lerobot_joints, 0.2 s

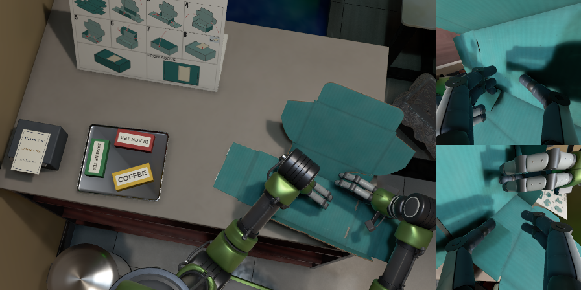R joints 4 4 108 23 -104 -75, 525 -89 55, 23 86 -45, 3 46 89, 43, tips 0 -31 145, 12 30 147, -12 30 146. L joints -23 10 108 -4 -112 -81, 472 -28 34, -5 -61 -79, 25 76 -60, 38, tips 0 28 145, 12 -28 146, -12 -28 146. Torso joints 570. Base. Camera 134 137 1365, 28 9 -96, 33 -94 0
{"right_j1.pos": 4.0, "right_j2.pos": 4.5, "right_j3.pos": 108.4, "right_j4.pos": 22.6, "right_j5.pos": -103.7, "right_j6.pos": -74.9, "right_grip.pos": 34, "right_thumb_x.pos": 0.0, "right_thumb_y.pos": -30.6, "right_thumb_z.pos": 145.3, "right_index_x.pos": 11.5, "right_index_y.pos": 29.7, "right_index_z.pos": 146.7, "right_middle_x.pos": -11.5, "right_middle_y.pos": 29.8, "right_middle_z.pos": 146.3, "left_j1.pos": -23.4, "left_j2.pos": 9.5, "left_j3.pos": 108.0, "left_j4.pos": -4.2, "left_j5.pos": -111.6, "left_j6.pos": -81.2, "left_grip.pos": 31, "left_thumb_x.pos": 0.0, "left_thumb_y.pos": 27.7, "left_thumb_z.pos": 144.8, "left_index_x.pos": 11.5, "left_index_y.pos": -28.0, "left_index_z.pos": 146.2, "left_middle_x.pos": -11.5, "left_middle_y.pos": -27.8, "left_middle_z.pos": 146.2, "t1.pos": 569.6, "forward.pos": 0.0, "left.pos": 0.0, "turn_left.pos": 0.0}

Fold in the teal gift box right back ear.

{"right_j1.pos": 8.2, "right_j2.pos": 2.7, "right_j3.pos": 110.7, "right_j4.pos": 27.5, "right_j5.pos": -105.4, "right_j6.pos": -76.7, "right_grip.pos": 35, "right_thumb_x.pos": 0.0, "right_thumb_y.pos": -31.1, "right_thumb_z.pos": 145.8, "right_index_x.pos": 11.5, "right_index_y.pos": 30.0, "right_index_z.pos": 146.4, "right_middle_x.pos": -11.5, "right_middle_y.pos": 29.9, "right_middle_z.pos": 146.3, "left_j1.pos": -23.2, "left_j2.pos": 9.0, "left_j3.pos": 106.5, "left_j4.pos": -3.5, "left_j5.pos": -109.9, "left_j6.pos": -80.9, "left_grip.pos": 55, "left_thumb_x.pos": 0.0, "left_thumb_y.pos": 58.6, "left_thumb_z.pos": 145.8, "left_index_x.pos": 11.5, "left_index_y.pos": -28.3, "left_index_z.pos": 146.2, "left_middle_x.pos": -11.5, "left_middle_y.pos": -28.1, "left_middle_z.pos": 146.3, "t1.pos": 568.5, "forward.pos": -0.1, "left.pos": -0.1, "turn_left.pos": 0.0}
